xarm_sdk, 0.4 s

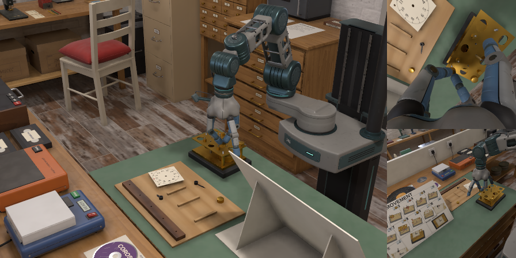R 474 -18 953, 0 0 -100, -99 15 0, 2, tips 0 -10 157, 97 0 156, 0 11 158, -98 0 156. Base. Camera 1292 1094 1725, -47 -75 -47, -84 54 -1
arm.set_servo_cartesian([474.4, -18.3, 952.7, -179.8, 0.0, -98.8])
arm.set_gripper_position(9)
arm.move_thumb(0.0, -10.0, 157.1)
arm.move_index(97.3, 0.0, 156.0)
arm.move_middle(0.0, 10.7, 157.7)
arm.move_ring(-97.6, 0.0, 155.8)
base.move(0.0, 0.0, 0.0)

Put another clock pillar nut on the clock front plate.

arm.set_servo_cartesian([474.1, -18.1, 933.6, -179.7, 0.0, -98.8])
arm.set_gripper_position(0)
arm.move_thumb(0.0, -3.3, 153.6)
arm.move_index(97.0, 0.0, 156.2)
arm.move_middle(0.0, -0.9, 151.2)
arm.move_ring(-97.2, 0.0, 156.0)
